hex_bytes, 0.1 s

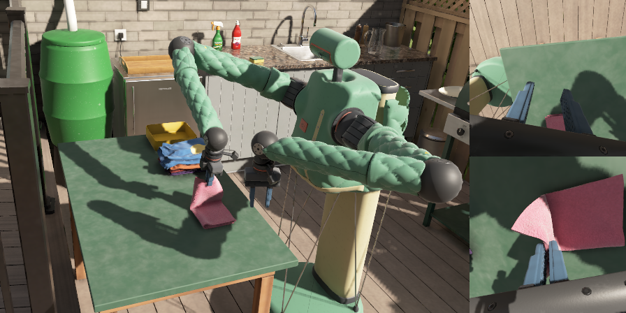R -40 928 1672, -9 98 20, 40 22 -89, 6. L 135 822 1359, 0 100 0, -100 0 -8, 39. Base. Camera 1856, 3 44 90, 100 -7 0

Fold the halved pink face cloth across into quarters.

7FD87D7F78668067FFEEA800800800800800800A44800800800
